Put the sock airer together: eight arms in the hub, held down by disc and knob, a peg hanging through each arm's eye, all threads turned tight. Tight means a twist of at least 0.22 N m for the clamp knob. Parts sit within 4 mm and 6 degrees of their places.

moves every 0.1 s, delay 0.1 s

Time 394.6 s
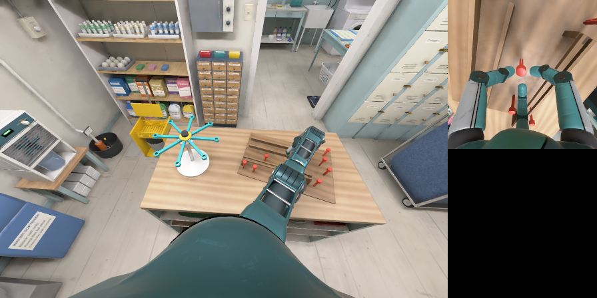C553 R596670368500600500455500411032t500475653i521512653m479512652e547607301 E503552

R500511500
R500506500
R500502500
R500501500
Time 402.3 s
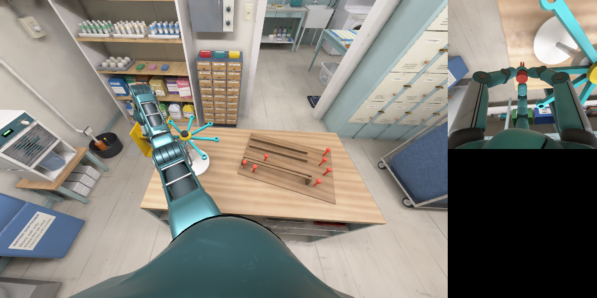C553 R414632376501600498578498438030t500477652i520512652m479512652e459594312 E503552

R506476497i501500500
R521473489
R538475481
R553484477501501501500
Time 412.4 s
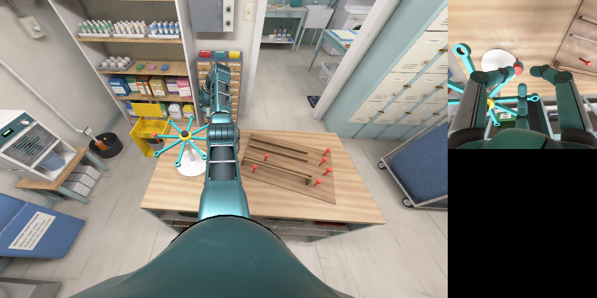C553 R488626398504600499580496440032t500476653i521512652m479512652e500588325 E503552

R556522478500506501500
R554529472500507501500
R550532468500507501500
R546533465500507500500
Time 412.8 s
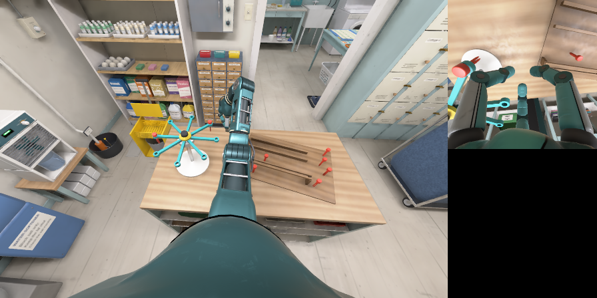C553 R507636388502600500575498434032t500476653i521512652m479512652e509602319 E503552

R544534463500507500500
R543534460500507501500
R541534459500507501500
R537534458499506501500
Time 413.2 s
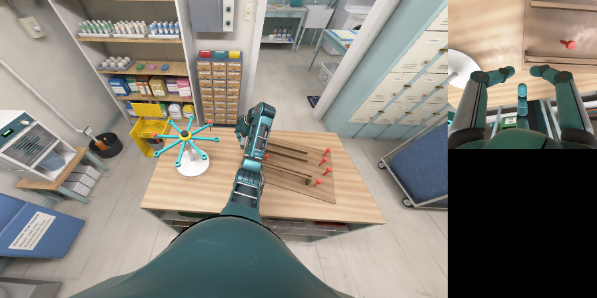C553 R527650372501600500568500426032t500476653i521512652m479512652e519620305 E503552

R534534458499505500500
R526530466500503500500
R515525479500502500500
R507518490
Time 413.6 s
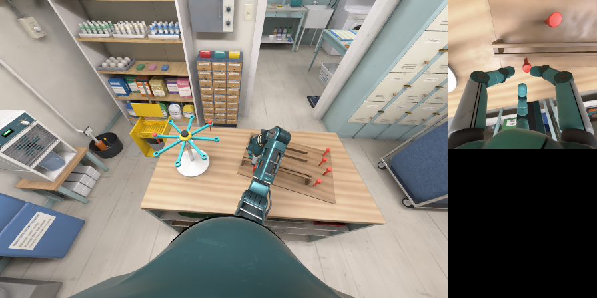C553 R539663357500600501563501422032t500476653i521512652m479512652e523633290 E503552

R503512496
R501506499
hold
hold
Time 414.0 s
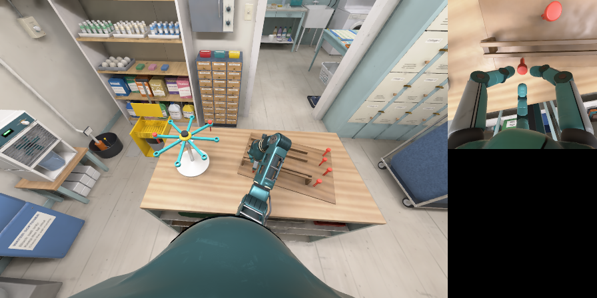C553 R541668355500600500563500422032t500476653i521512652m479512652e523635287 E503552

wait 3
R500504501
R500508502
R500513501
R500514500
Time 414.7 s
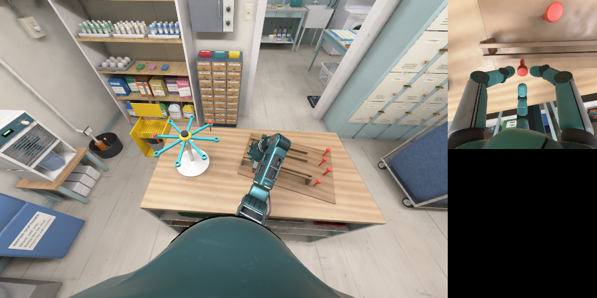C553 R541670355500600500563500422032t500476653i521512652m479512652e523635286 E503552

R500511500
R500506500
hold
hold
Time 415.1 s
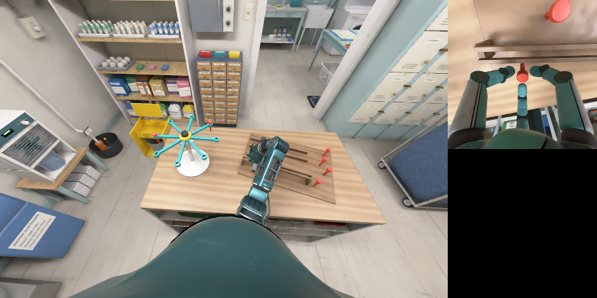C553 R541674355500600500563500422032t500476653i521512652m479512652e522636286 E503552

hold
Rt500506500i496498500m504498500
hold
Rt500506500i496497500
Rt500506500i496497500m504498500
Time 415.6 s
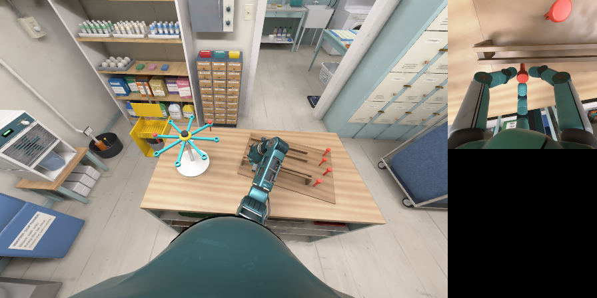C553 R541674355500600500563500422023t500481653i518510653m482510652e522636286 E503552

Rt500506500i496497500m504498500
Rt500506500i495497500m504498500
R500497500t500506497i493496497m506496497
R500492500t500515491i480489487m519489488
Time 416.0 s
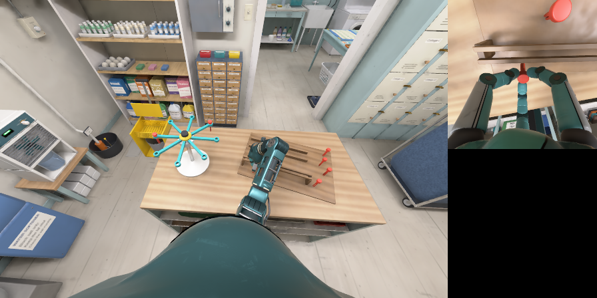C553 R541674355500600500563500422018t500485654i516509654m484509653e522636286 E503552

R499481500t500524484i470483476m530483477
R496469500t500526483i468481474m532482475
R485455499504500499500
R473445498508500497500
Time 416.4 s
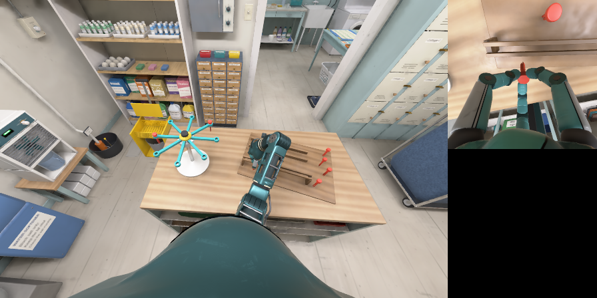C553 R538661355501600503563502422014t500487652i514508652m485509652e522634288 E503552

R461446496513498497500
R452450496516497497500
R446455495516496498500
R443459495514495500500
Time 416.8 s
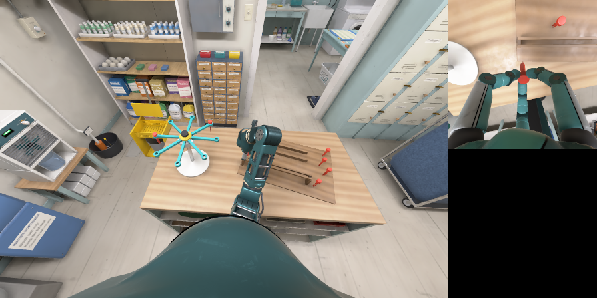C553 R522641354505598522565513425014t500487651i514508652m485509652e517636287 E503552

R441463496512493502500
R439465496510493503500t500522487i468482475m532482476
R439467496508493504500
R438469496506492505500
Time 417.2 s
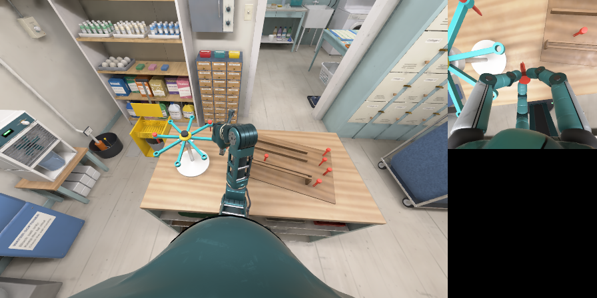C553 R497625353500592538571527435013t500490650i515508652m484509652e507636290 E503552

R436471497504492506500t500520488i468483475m533483476
R436473497502493506500i467483475m533483475
R435475497500493505500i467483475m533483475
R435478497498493504500i467483475m533483475
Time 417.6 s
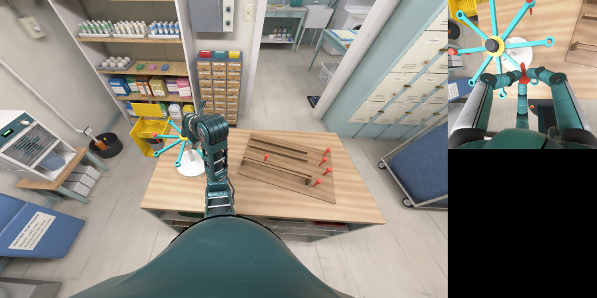C553 R466612351487590542576536445013t500490650i515508652m484509652e490629298 E503552

R434482496497493504500i467484475m533483475
R433486496496494504500i467484475m533483475
R437493497491497501500i467484475m533483475
R442500498486499497500i467484475m533484475
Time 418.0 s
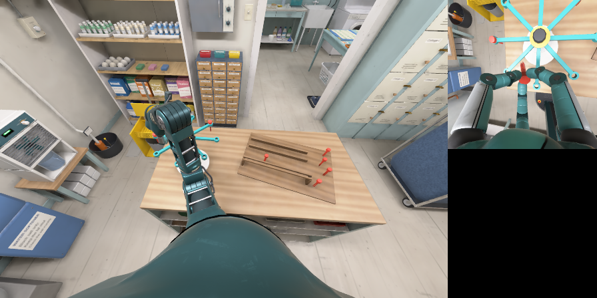C553 R437606349481593533578534448013t500490650i515508652m484509652e472621301 E503552

R455509500482499492500i466484475m534484475
R469516501480499488500t500519488i466484474m534484475
R484517502482500488500i466485474m534484474
R494514501487500491500i466485474m534484474
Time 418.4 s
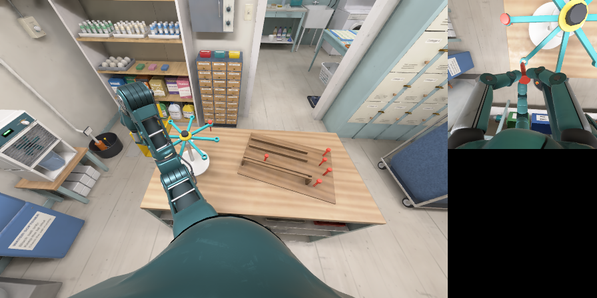C553 R423612348496600506582507443013t500490650i515508652m484509652e460610304 E503552

R500510500493500496500i466485474m534484474
R501506500i466485474m534484474
Ri466485474m534484474
R500501500t500519489i466485474m534485474
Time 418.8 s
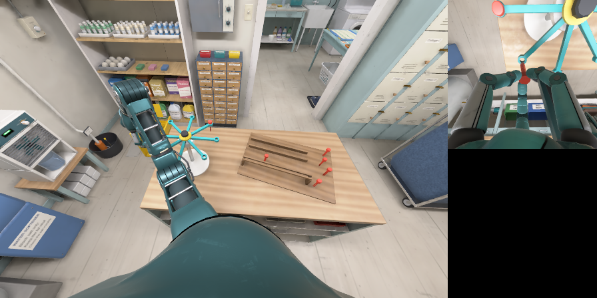C553 R423615348500600499582500443013t500490650i515508652m484509652e459609304 E503552

Ri465485474m534485474
Ri465486474m535485474
Rt500518489i465486474m535485474
Ri465486474m535485474
Ri465486474m535485474
Ri465486474m535485474
R500500501i465486474m535485474
R499501502499500498500t500518490i465486474m535485474
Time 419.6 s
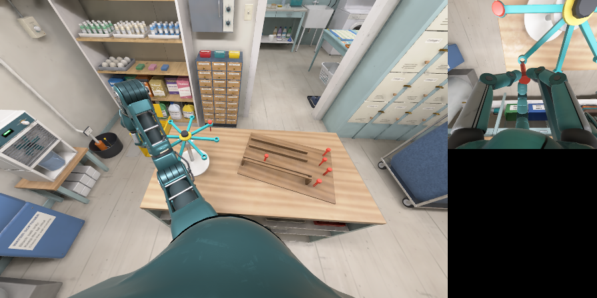C553 R423615348500600500582500443014t500489651i515508652m484509652e460609304 E503552

R498503503498500496500i465486474m535485474
R497507502498500496500t500517490i465486473m535485473
R498512502498500497500i465486473m535485473
R499520501i465486473m535485473
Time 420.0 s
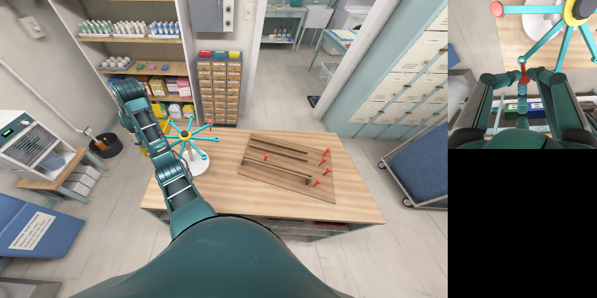C553 R422617349504600497582495443014t500489651i514508652m484509652e458608304 E503552

R500526500i465486473m535485473
R501529499i465486473m535485473
R502528499i464486473m535485473
R501521499t500516491i464487473m535485473
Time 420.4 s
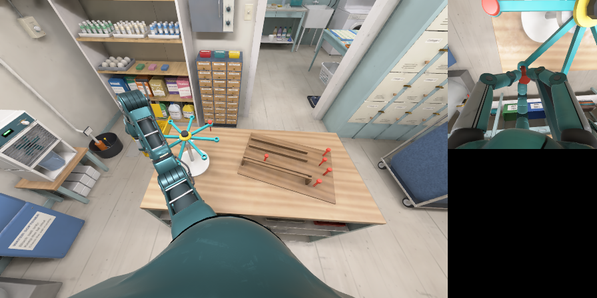C553 R422628349505600496582494443014t500489651i514508652m484509652e461615300 E503552

R500511500i464487473m536485473
R500504500i464487473m536485473
Ri464487473m536486473
Ri464487473m536486473
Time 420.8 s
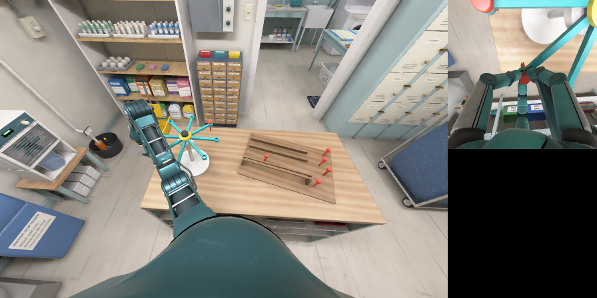C553 R422633349505600497582494443014t500489651i514508652m485509652e462617299 E503552

Ri464487473m536486473
Rt500512494i471489481m528487481
Rt500504498i489496495m511496495
Rt500499500i501500500m499500500
Rt500499500
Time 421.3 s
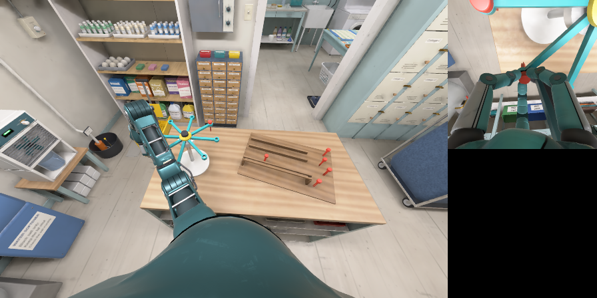C553 R422633349505600497582494443016t500488651i516509652m483510652e462617299 E503552

Rt500498500i501501500m499501500
Rt500498499i501501499m499501499
R500499500t500492500i504502499m496502499
R500497500t500490501i506503500m494504500
